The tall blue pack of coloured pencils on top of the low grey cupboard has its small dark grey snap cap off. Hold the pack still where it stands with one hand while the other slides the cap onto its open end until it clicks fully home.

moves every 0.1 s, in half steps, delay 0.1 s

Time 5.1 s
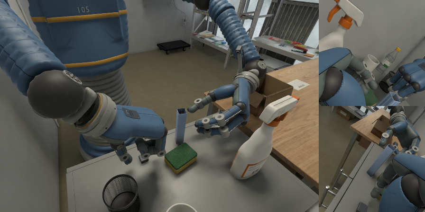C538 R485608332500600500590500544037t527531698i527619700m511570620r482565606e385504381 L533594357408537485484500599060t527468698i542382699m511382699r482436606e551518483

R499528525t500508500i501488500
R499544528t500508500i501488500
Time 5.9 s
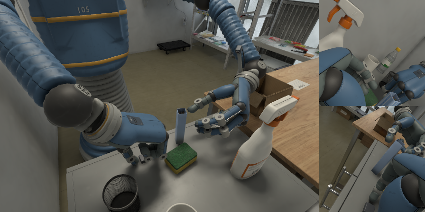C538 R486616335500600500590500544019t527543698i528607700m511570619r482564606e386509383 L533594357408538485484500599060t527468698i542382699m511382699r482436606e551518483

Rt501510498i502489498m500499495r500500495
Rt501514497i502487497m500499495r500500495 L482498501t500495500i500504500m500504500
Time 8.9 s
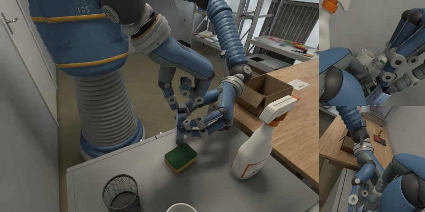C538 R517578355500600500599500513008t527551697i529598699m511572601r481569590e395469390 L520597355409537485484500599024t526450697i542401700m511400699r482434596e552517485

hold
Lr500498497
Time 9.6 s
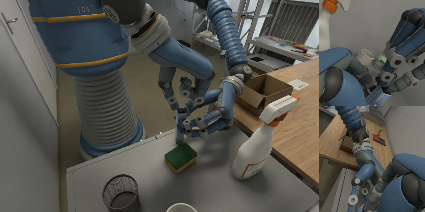C538 R517578355500600499599500513008t527551697i529598699m511572601r481569590e394468390 L520597355409537485484500599024t527450698i541401700m511400699r481432591e552517485

hold
hold
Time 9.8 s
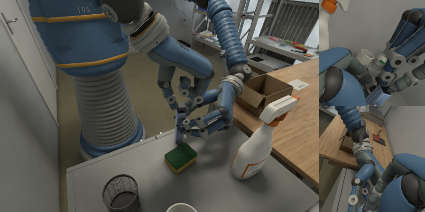C538 R517577355500600499599500513008t527551697i529598699m511572601r481569590e394467390 L520597355409538485484500599024t527450698i541401700m511400699r481431590e552517485

hold
R497500500501502499500
R497504497503504497500
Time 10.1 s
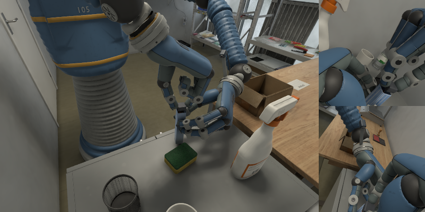C538 R517577355500600499599500513008t527551697i529598699m511572601r481569590e394467390 L520597355409538485484500599024t527450698i541401700m511400699r481431590e552517485

R497506497
R496506498
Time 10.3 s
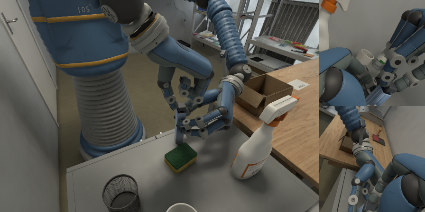C538 R517578355501600500599499512008t527551697i529598699m511572601r481569590e394469389 L520597355409537485484500599024t527450698i541401700m511400699r481431590e552517485

R496504501
R496504501
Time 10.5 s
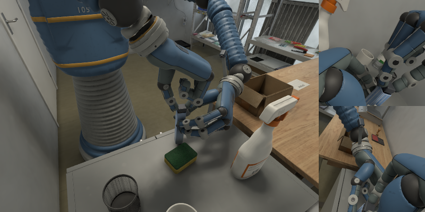C538 R517579355501600501599499511008t527551697i529598699m511572601r481569590e394469389 L520597355409537485484500599024t527450698i541401700m511400699r481431590e552517485

R496506504
R496506501
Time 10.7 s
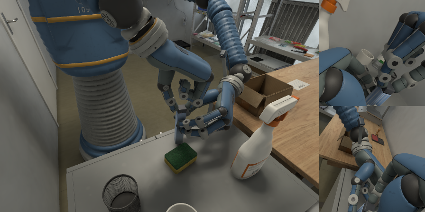C538 R517579355501600501599499511008t527551697i529598699m511572601r481569590e394469389 L520597355409537485484500599024t527450698i541401700m511400699r481431590e552517485

R494508503
R496508501t504519494
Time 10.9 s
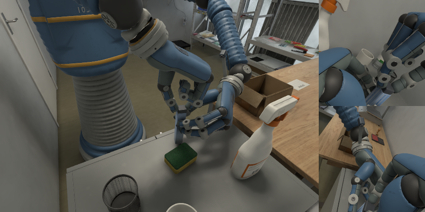C538 R517580355501600501599499511008t527551697i529598699m511572601r481569590e394470389 L520597356409538485484500599024t526450698i541401700m511400699r481431590e552517485

R496508504
R496510504
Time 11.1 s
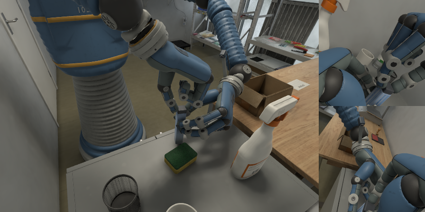C538 R517580355501600501599498511008t527551697i529598699m511572601r481569590e394470389 L520597355409538485484500599024t526450698i541401700m511400699r481431590e552517485

R496512504499500501500
R496514504
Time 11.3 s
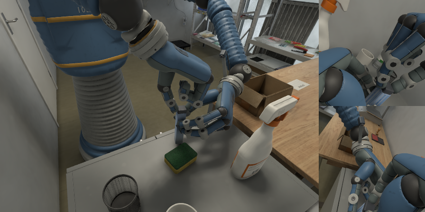C538 R517580355502600501599498511008t527551696i529598699m511572601r481569590e394470389 L520597356409538485484500599024t526450698i541401700m511400699r481431590e552517485

R496516504
hold
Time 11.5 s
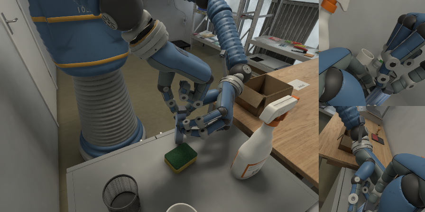C538 R517580354501600500599499511008t528551696i529598699m511572601r481569590e394470389 L520597355409538485484500599024t526450698i541401700m511400699r481431590e552517485

R494518505
R494520505
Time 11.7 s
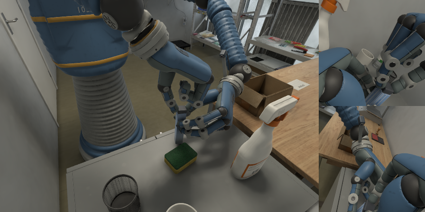C538 R517580354501600500599499511008t528551696i529598699m511572601r481569590e394470390 L520597355409538485484500599024t526450698i541401700m511400699r481431590e552517485

Rt501519495
hold
Lt503493498
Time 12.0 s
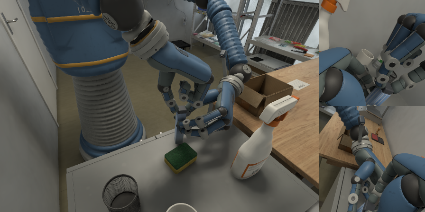C538 R517580354501600500599499511008t527551696i529598699m511572601r481569590e395470390 L520597355409538485484500599024t526450698i541401700m511400699r481431590e552517485

hold
hold
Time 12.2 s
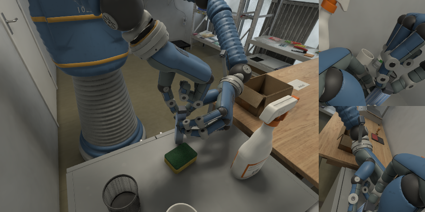C538 R517580354501600500599499511008t527551696i529598699m511572601r481569590e395470390 L520597355409538485484500599024t526450698i541401700m511400699r481431590e552517485

R493522504
R491524505
R491526505
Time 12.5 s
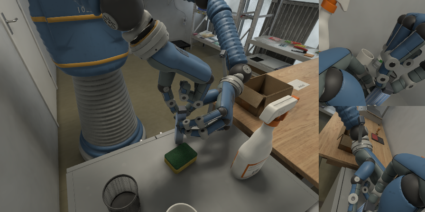C538 R517580354501600500599499511008t527551696i529598699m511572601r481569590e395471390 L520597355409538485484500599024t526450697i541401700m511400699r481431590e552517485

R490526507
R493524507 L497494503
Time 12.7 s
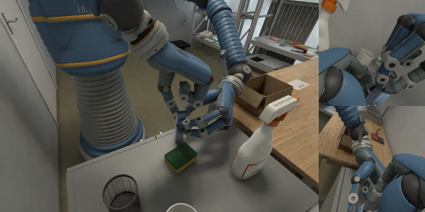C538 R517582355501600500599499511008t527551697i529598699m511572601r481569590e395472389 L519597355409537485484500599024t526450698i541401700m511400699r481431590e552517485

R494508505
hold
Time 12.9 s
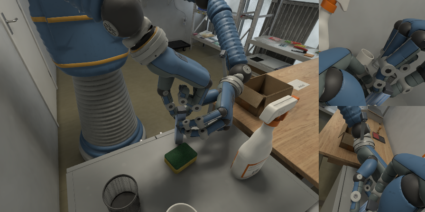C538 R517584355501600500599499511008t527551697i529598699m511572601r481569590e394472389 L520597355409537485484500599024t527450698i541401700m511400699r481431590e552517485

hold
hold
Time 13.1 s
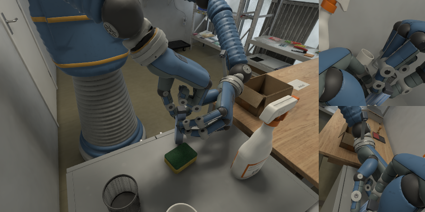C538 R517584355501600500599499511008t527551697i529598699m511572601r481569590e394472389 L520597355409537485484500599024t527450698i541401700m511400699r481431590e552517485

hold
R494498503 Lm500503499
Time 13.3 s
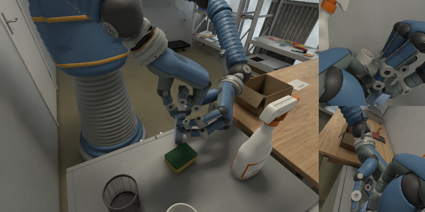C538 R517584355501600500599499511008t527551697i529598699m511572601r481569590e394472389 L520597356409537485484500599024t527450698i541401700m511400699r481431590e552517485

R494496503
R494494503
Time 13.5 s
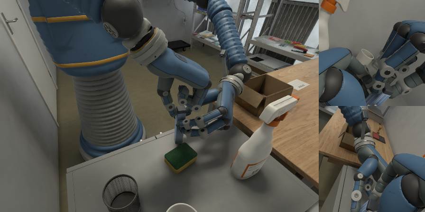C538 R517584355501600500599499511008t527551697i529598699m511572601r481569590e394472389 L520597355409537485484500599024t527450698i541401700m511400699r481431590e552517485

R496492504
hold
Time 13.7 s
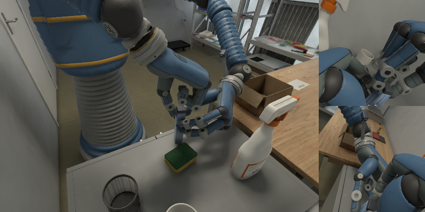C538 R516584355501600500599499511008t527551697i529598699m511572601r481569590e394472389 L520597355409537485484500599024t528450698i541401700m511400699r481431590e552517485

hold
hold
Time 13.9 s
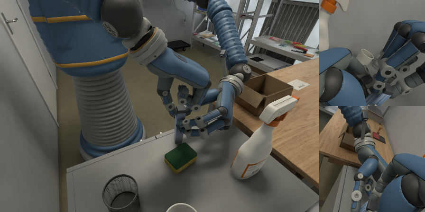C538 R516584355501600500599499511008t527551697i529598699m511572601r481569590e394471389 L520597355409537485484500599024t528450698i541401700m511400699r481431590e552517485

R496494501
hold
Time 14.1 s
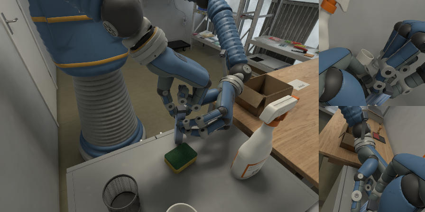C538 R517584355501600500599499511008t526551697i529598699m511572601r481569590e394471389 L520597356409537485484500599024t528450698i541401700m511400699r481431590e552517485

hold
Rt501510497i501490497 L497498503t500497499i500502499m500502499
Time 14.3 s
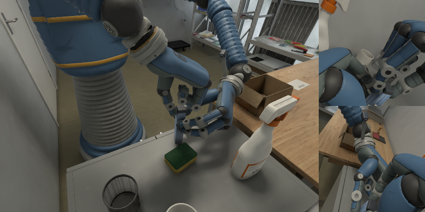C538 R517584355501600500599499511008t527551697i529598699m511572601r481569590e394471389 L520597355409537485484500599024t528450698i541401700m511400699r481431590e552517485

R496496501t499500500i500499500 Lt499500500i500501500m500501500
R496494501t500498500i500501500 Lt500501500i500498500m500498500
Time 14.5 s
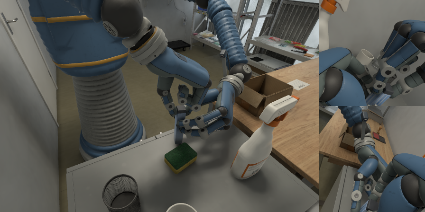C538 R517584355501600500599499511008t527551697i529598699m511572601r481569590e394471389 L520597355409537485484500599024t528451698i542401700m511400699r481431590e552517485

R496490501t500498500i500503500 L500494503t500502500i500497500m500497500
R496476504t500497500i499503500 L513488505t500504500i500496500m500495500
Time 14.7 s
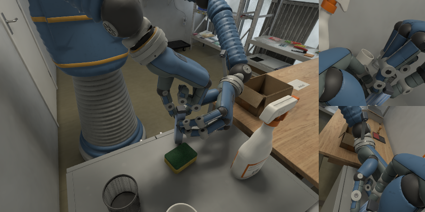C538 R517584355501600500599499511011t526549697i529600699m511572601r481569590e394471389 L520597356409537485484500599026t528452698i542400700m511400699r481431590e552517485

R496458504t500493500i499507500m500500503r500498504 L529480508t500508500i500492500m500493500r500502504
R493424507i499507500m500495507r501497509 L560466512t499506500i500493500m500494500r500502508
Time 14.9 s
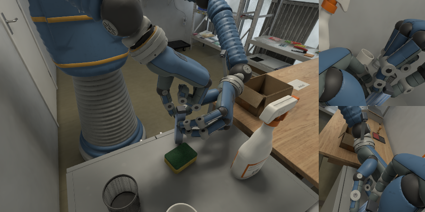C538 R516582355501600500599499511014t526547697i528602699m511572602r481569590e394469389 L521596356409537485484500599032t528454698i542397700m511396699r481431590e553517485

R491394508t500495501m500498510r501496510 L584452517t499504500r500502508
R488370514m500500506r501498510 L601440521m500498500r500501509
